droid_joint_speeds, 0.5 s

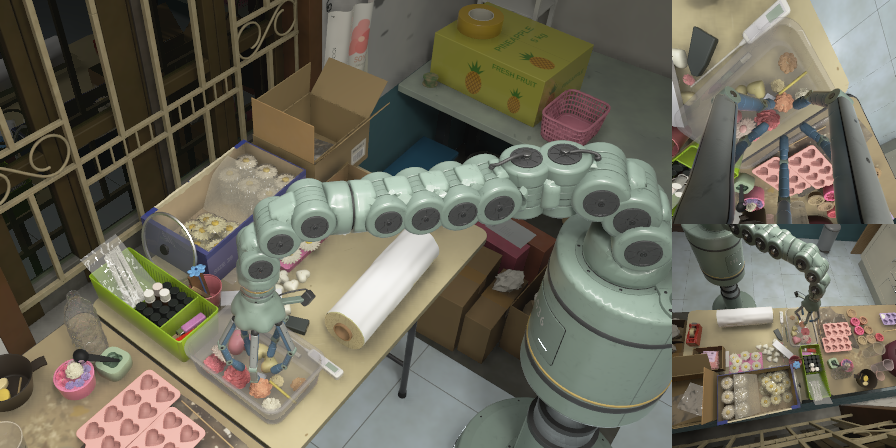R joints 19 32 -12 -2 0 30 -39, 690 0 847, 6 6 -100, 72 69 8, 51, tips 0 -32 192, 30 -10 191, 18 25 191, -18 25 191, -30 -10 191. Torso joints 176. Camera 659 782 1977, -10 -71 -70, -99 12 2

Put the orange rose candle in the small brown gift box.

[-0.01, 0.00, 0.01, 0.00, 0.00, -0.01, 0.00, 0.72, 0.000, 0.000, 0.000, 0.000, 0.000, 0.000, 0.000, 0.000, 0.000, 0.000, 0.000, 0.000, 0.000, 0.000, 0.000, -0.012]
